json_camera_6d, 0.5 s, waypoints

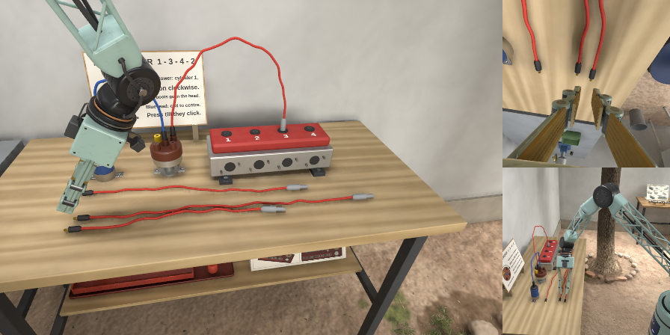R -420 73 689, -58 72 39, 21 59 -78, 24. Base. Camera 569, 3 -82 -58
{"arm": {"position": [-0.420, 0.073, 0.689], "rotation": [0.791, 0.370, 0.488, 0.208, 0.587, -0.782], "gripper": 0.024}, "base": [0.000, 0.000, 0.000]}

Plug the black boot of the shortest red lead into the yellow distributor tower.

{"arm": {"position": [-0.419, 0.087, 0.688], "rotation": [0.670, 0.526, 0.523, 0.169, 0.578, -0.798], "gripper": 0.024}, "base": [0.000, 0.000, 0.000]}
